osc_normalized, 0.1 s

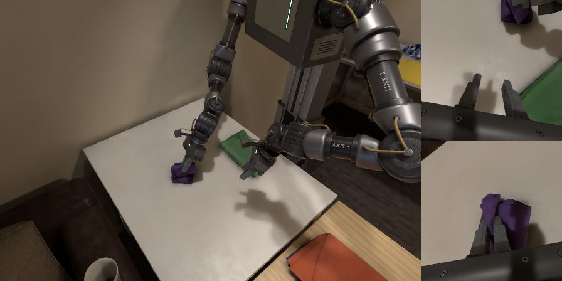R 517 79 850, 55 12 -83, -2 -99 -16, 8. L 349 259 940, 36 -29 -89, -62 -78 0, 36. Base. Camera 702 740 1627, -31 -67 -68, -91 42 0

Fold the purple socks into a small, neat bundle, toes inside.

[-0.003, 0.008, -0.014, -0.003, -0.006, 0.028, 0.35, 0.000, 0.000, 0.000, 0.000, 0.000, 0.000, 0.35, 0.000, 0.000, 0.000]
